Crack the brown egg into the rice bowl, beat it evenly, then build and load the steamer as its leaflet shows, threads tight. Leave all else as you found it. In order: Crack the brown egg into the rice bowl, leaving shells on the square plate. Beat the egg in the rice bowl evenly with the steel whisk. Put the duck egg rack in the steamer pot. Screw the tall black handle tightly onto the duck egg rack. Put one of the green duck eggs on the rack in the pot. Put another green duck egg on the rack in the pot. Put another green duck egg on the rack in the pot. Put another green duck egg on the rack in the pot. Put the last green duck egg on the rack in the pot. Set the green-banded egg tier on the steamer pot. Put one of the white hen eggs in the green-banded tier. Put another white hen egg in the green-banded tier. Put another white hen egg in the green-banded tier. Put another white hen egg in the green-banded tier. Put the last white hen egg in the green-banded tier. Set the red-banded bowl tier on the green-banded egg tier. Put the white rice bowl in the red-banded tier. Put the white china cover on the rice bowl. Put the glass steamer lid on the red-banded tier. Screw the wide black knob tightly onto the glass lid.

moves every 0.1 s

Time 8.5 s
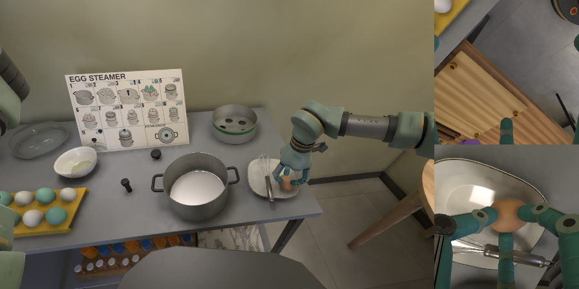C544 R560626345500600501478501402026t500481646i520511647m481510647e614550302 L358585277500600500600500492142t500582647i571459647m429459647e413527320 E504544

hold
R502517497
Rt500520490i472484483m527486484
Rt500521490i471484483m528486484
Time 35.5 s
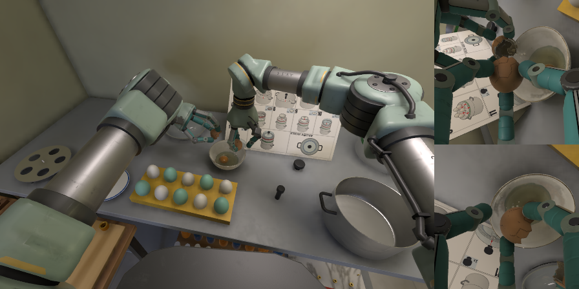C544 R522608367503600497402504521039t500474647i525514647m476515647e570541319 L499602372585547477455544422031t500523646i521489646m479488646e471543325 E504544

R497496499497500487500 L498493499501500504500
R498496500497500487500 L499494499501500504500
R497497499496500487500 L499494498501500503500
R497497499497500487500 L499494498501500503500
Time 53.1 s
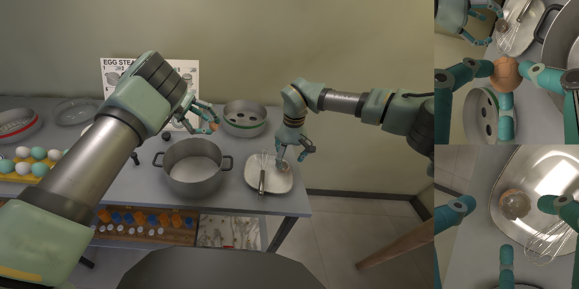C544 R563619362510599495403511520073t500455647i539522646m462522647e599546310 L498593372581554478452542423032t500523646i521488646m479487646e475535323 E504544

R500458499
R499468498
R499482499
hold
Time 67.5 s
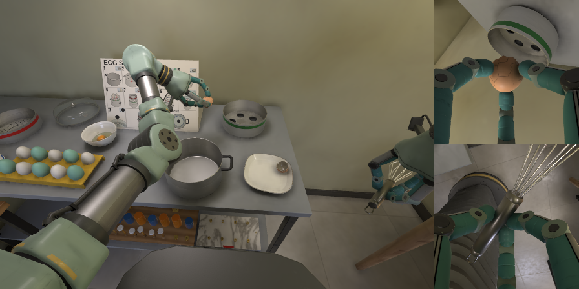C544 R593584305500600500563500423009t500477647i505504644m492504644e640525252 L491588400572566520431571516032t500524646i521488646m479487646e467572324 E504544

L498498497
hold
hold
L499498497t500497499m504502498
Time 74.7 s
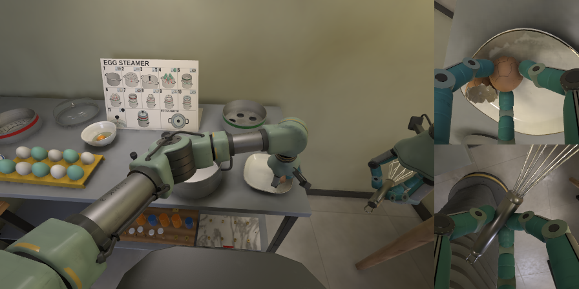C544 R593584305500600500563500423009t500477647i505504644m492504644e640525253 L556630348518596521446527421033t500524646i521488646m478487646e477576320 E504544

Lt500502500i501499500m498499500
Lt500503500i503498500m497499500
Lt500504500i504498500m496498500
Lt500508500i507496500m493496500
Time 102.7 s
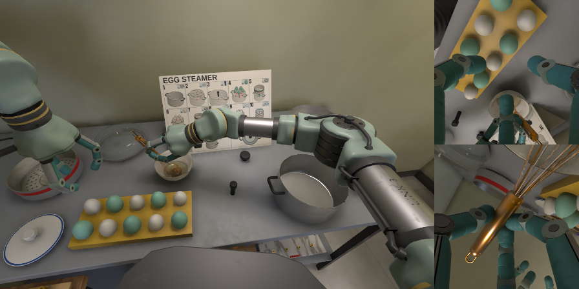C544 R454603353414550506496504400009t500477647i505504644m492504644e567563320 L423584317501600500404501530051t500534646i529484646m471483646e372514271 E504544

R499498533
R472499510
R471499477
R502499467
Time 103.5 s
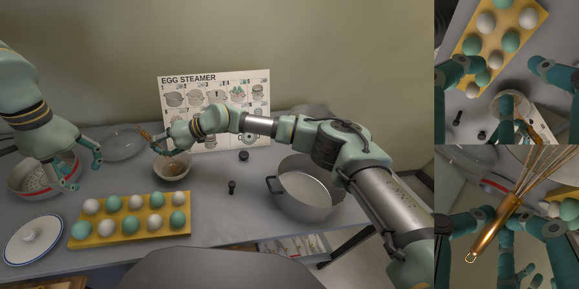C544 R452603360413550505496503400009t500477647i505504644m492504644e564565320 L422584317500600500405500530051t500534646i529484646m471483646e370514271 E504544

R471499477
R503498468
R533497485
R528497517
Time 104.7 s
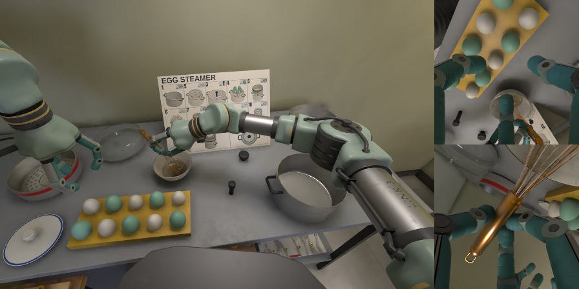C544 R452603360413550505496503400009t500477647i505504644m492504644e564565320 L422584317500600500405500530051t500534646i529483646m471483646e370514271 E504544

R471500477
R503498468
R533497485
R529497517
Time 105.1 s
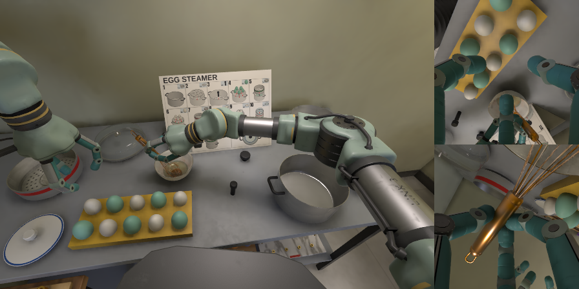C544 R454603353414550506496504400009t500477647i505504644m492504644e567562320 L423584317501600500404501530051t500534646i529484646m471483646e372514270 E504544

R499498532
R472499510
R471500477
R502499467
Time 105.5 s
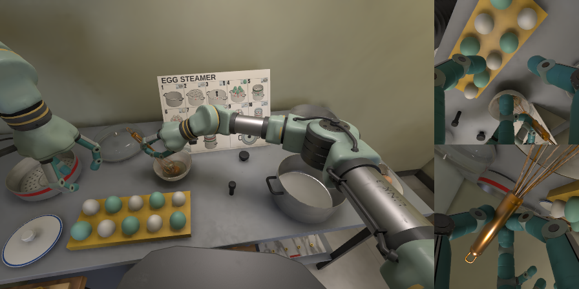C544 R447604354414550505496503400009t500477647i505504644m492504644e560565319 L422584317500600500404501530051t500534646i529484646m471483646e371514270 E504544

R533497485
R529497518
R500498533
R475499512
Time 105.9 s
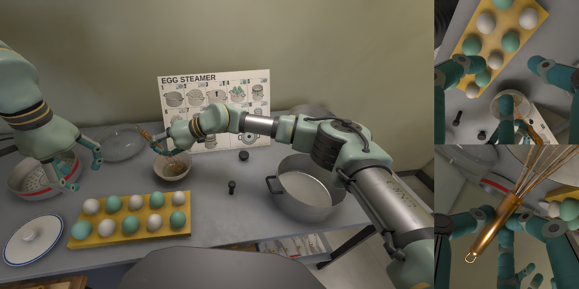C544 R452603360413550505496503400009t500477647i505504644m492504644e564565320 L422584317500600500405500530051t500534646i529483646m471483646e370514271 E504544

R473500481
R491498474
R510497489
R517497504
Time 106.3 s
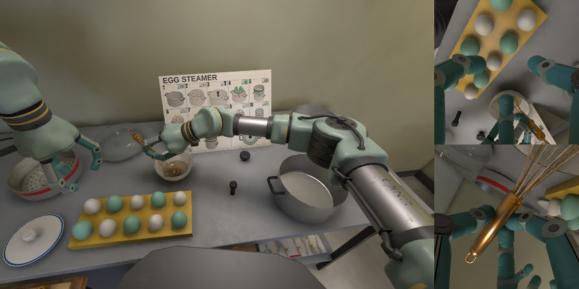C544 R450603355414550506496504400009t500477647i505504644m492504644e563563320 L423584317501600500404501530051t500534646i529484646m471483646e371514270 E504544

hold
hold
hold
hold
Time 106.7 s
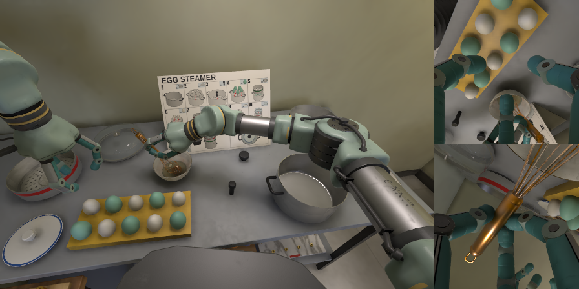C544 R451603356414550505496503400009t500477647i505504644m492504644e563564319 L422584317500600500404500530051t500534646i529484646m471483646e370514270 E504544

hold
hold
hold
hold
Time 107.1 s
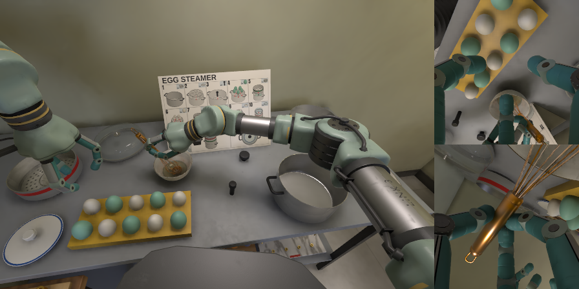C544 R451603356414550505496503400009t500477647i505504644m492504644e564564320 L423584317500600500404500530051t500534646i529484646m471483646e371514270 E504544

hold
hold
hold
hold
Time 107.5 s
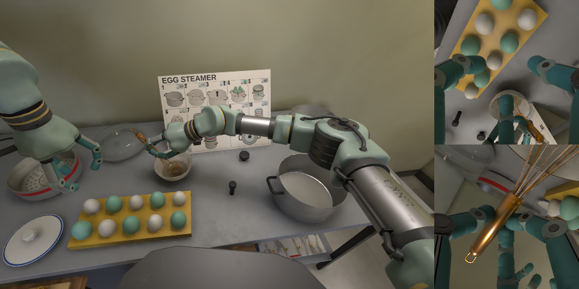C544 R451603356414550505496503400009t500477647i505504644m492504644e564564319 L423584317500600500404500530051t500534646i529484646m471483646e371514270 E504544

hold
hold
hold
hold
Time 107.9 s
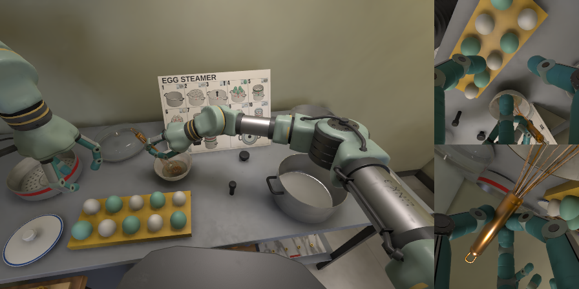C544 R451603356414550505496503400009t500477647i505504644m492504644e564564319 L423584317500600500404500530051t500534646i529484646m471483646e371514270 E504544

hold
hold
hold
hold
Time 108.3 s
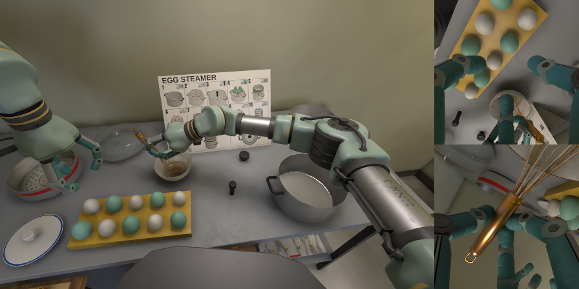C544 R451603356414550505496503400009t500477647i505504644m492504644e564564319 L423584317500600500404500530051t500534646i529484646m471483646e371514270 E504544

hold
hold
R500498508
R497498514
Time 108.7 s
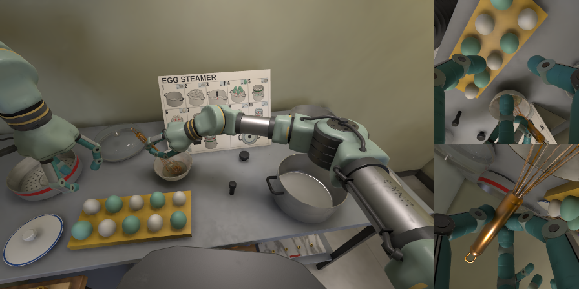C544 R451603356414550505496504400009t500477647i505504644m492504644e563564320 L423584317500600500404500530051t500534646i529484646m471483646e371514270 E504544

R489499498
R486499475
R508498472
R533497490
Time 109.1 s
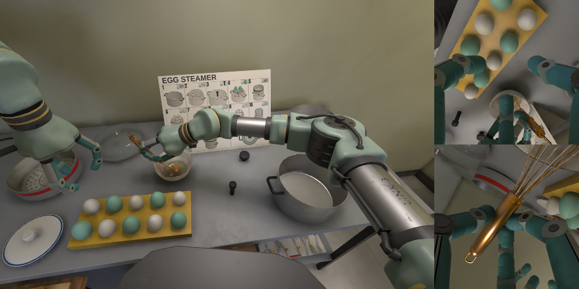C544 R450603352414550505496504400009t500477647i505504644m492504644e562563320 L423584317500600500404500530051t500534646i529484646m471483646e371514270 E504544

R526498520
R497498532
R472499509
R472499476
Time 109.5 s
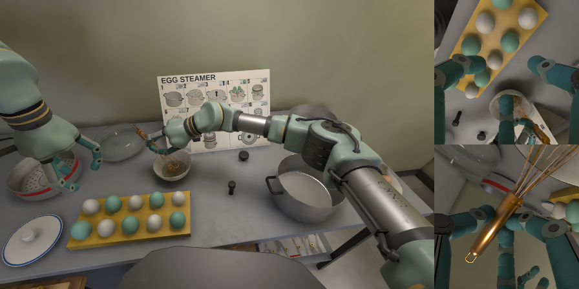C544 R448603359414550505496503400009t500477647i505504644m492504644e560565319 L422584317500600500404500530051t500534646i529484646m471483646e370514270 E504544

R503498467
R534497485
R529498518
R499498533
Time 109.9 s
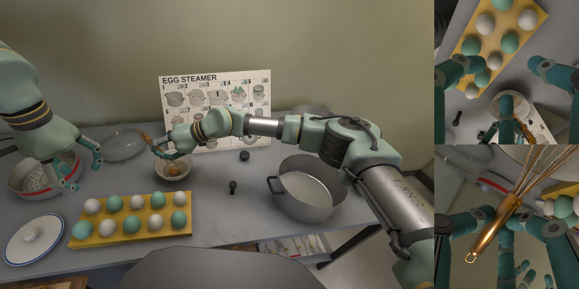C544 R455603357414550506495504400009t500477647i505504644m492504644e568563320 L423584317500600500404500530051t500534646i529484646m471483646e371514271 E504544

R471499510
R471499477
R502499467
R534497485
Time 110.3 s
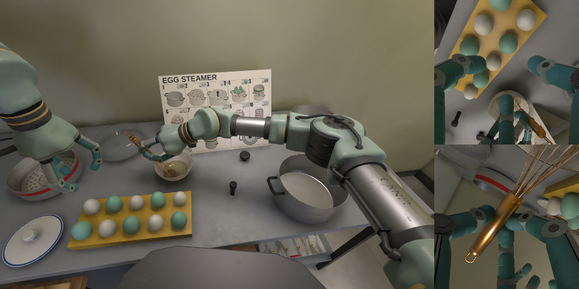C544 R449603352414550505496504400009t500477647i505504644m492504644e562563320 L423584317501600500404501530051t500534646i529484646m471483646e372514270 E504544

R529498518
R499498532
R472499510
R471499477
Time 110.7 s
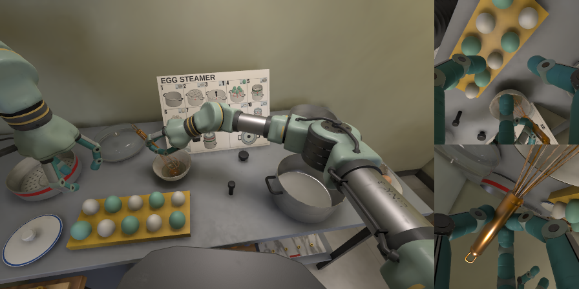C544 R448603359414550505496503400009t500477647i505504644m492504644e560565319 L422584317500600500405500530051t500534646i529484646m471483646e370514270 E504544

R502498468
R533497485
R529498518
R499498532
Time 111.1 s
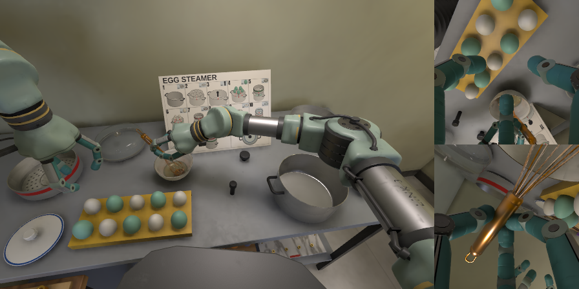C544 R455603357414550506495504400009t500477647i505504644m492504644e568563320 L423584317500600500404500530051t500534646i529483646m471483646e371514271 E504544

R472499510
R471500477
R502499467
R533497485
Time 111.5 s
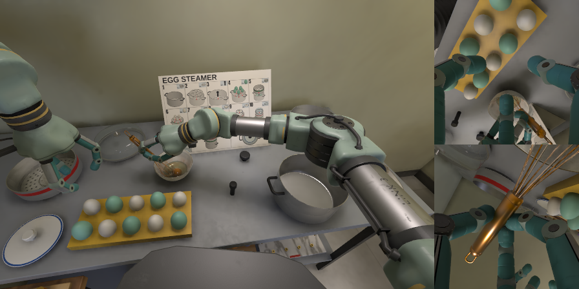C544 R449604352414550505496503400009t500477647i505504644m492504644e562563320 L423584317501600500404501530051t500534646i529484646m471483646e372514270 E504544

R529497518
R499498532
R472499510
R471500477
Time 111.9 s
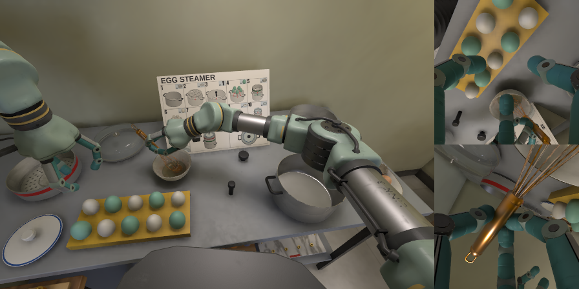C544 R448603359414550505496503400009t500477647i505504644m492504644e560565319 L422584317500600500405500530051t500534646i529484646m471483646e370514270 E504544

R503498468
R533497485
R529497517
R499498532
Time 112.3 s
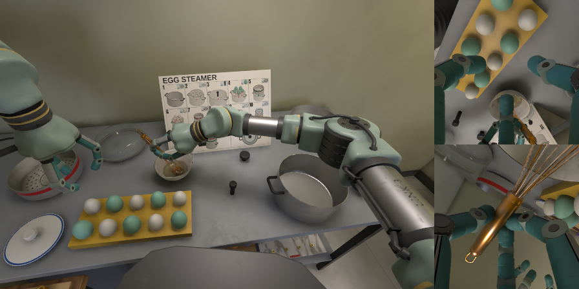C544 R455603357414550506495504400009t500477647i505504644m492504644e568563320 L423584317500600500404500530051t500534646i529484646m471483646e371514271 E504544

R472499510
R471500477
R503499467
R534497485
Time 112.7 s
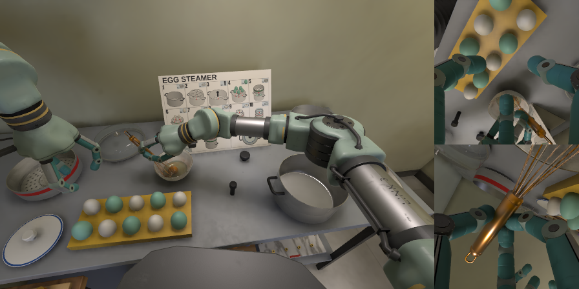C544 R449604352414550505496503400009t500477647i505504644m492504644e562563320 L423584317501600500404501530051t500534646i529484646m471483646e372514270 E504544

R529497518
R499498533
R475499512
R473500481
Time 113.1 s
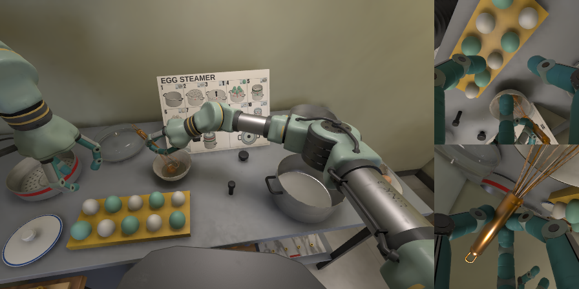C544 R449603359414550505496503400009t500477647i505504644m492504644e560565319 L422584317500600500405500530051t500534646i529484646m471483646e370514270 E504544

R492498474
R510497489
R517497504
hold
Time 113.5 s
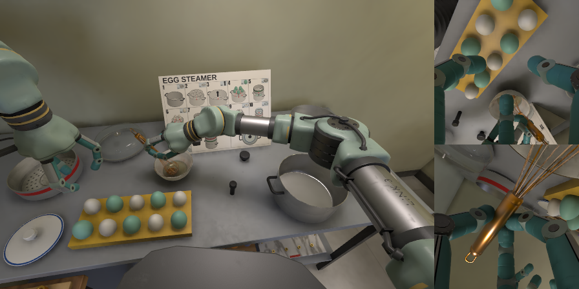C544 R451603356414550506496504400009t500477647i505504644m492504644e564563320 L423584317500600500404500530051t500534646i529484646m471483646e371514271 E504544

R504499501
hold
hold
hold
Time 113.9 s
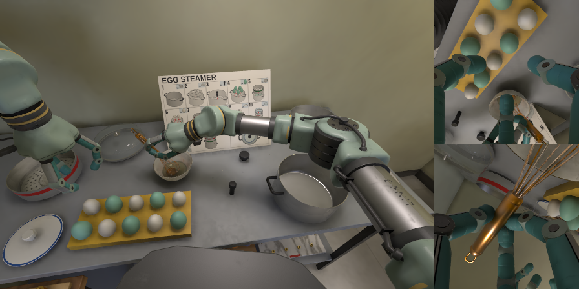C544 R451603356414550505496503400009t500477647i505504644m492504644e564564319 L423584317500600500404500530051t500534646i529484646m471483646e371514270 E504544

hold
R500498509
R497498515
R488499499
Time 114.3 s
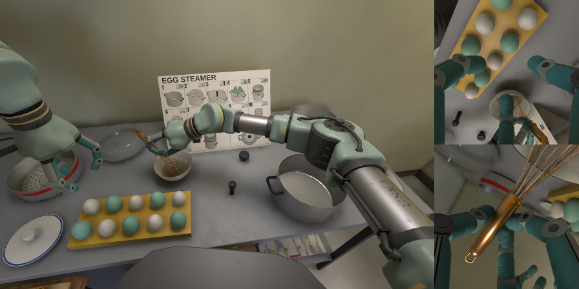C544 R450603359414550505496504400009t500477647i505504644m492504644e562565320 L423584317500600500404500530051t500534646i529484646m471483646e371514270 E504544

R486499475
R507498471
R533497489
R526498520
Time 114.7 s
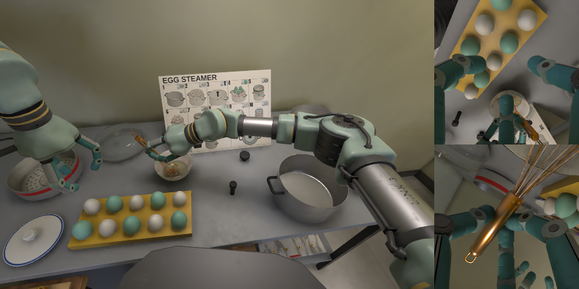C544 R454603353414550506496504400009t500477647i505504644m492504644e566562320 L423584317501600500404501530051t500534646i529484646m471483646e371514271 E504544

R497499533
R472499510
R472499476
R504498467
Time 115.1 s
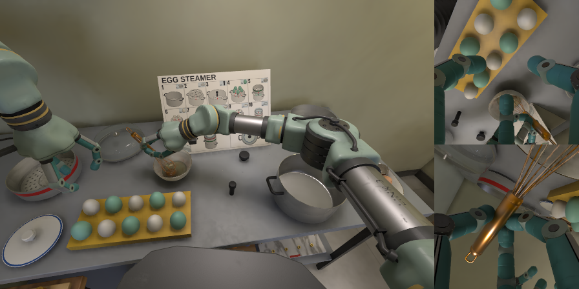C544 R447604357414550505496503400009t500477647i505504644m492504644e559564319 L422584317500600500404500530051t500534646i529484646m471483646e371514270 E504544

R534497485
R529498518
R499498532
R472499510
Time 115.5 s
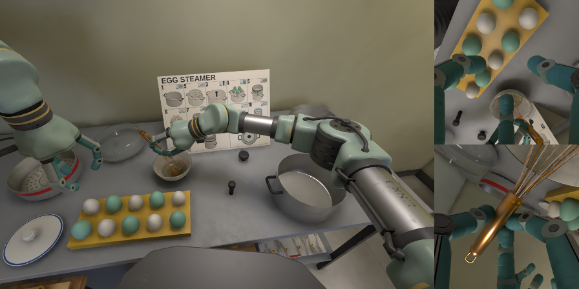C544 R453603359413550506496504400009t500477647i505504644m492504644e564565320 L423583317500600500404500530051t500534646i529484646m471483646e370514271 E504544

R471499477
R503499468
R533497485
R529497518
